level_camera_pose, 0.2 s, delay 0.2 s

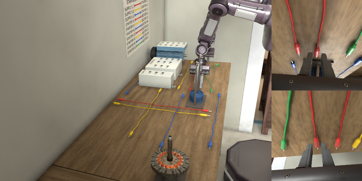R 466 637 1779, 17 85 50, -94 0 33, 19. L 323 637 1363, -16 85 -50, 95 -1 -32, 19. Base. Camera 667, -2 43 90, 100 5 0
R617659695517585550406500533019 L581659591484585450595499468019 B500500500

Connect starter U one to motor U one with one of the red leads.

R617663695517585550405500532019 L581663591484585450595499468019
